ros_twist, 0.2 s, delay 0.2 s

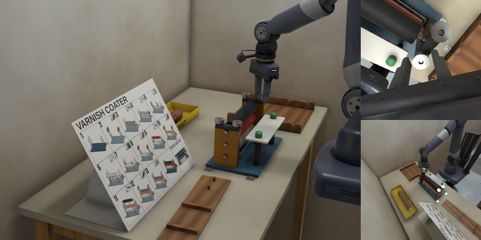R 403 -122 160, 1 0 -100, 74 -67 1, 40. Base. Camera 14 1480 705, 37 -85 -37, -92 -40 2

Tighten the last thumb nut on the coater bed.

twist: {linear: {x: 0.002, y: 0.000, z: 0.003}, angular: {x: 0.00, y: 0.01, z: 2.25}}
gripper: {position: 0.040}
cmd_vel: {linear: {x: 0.000, y: 0.000}, angular: {z: 0.00}}
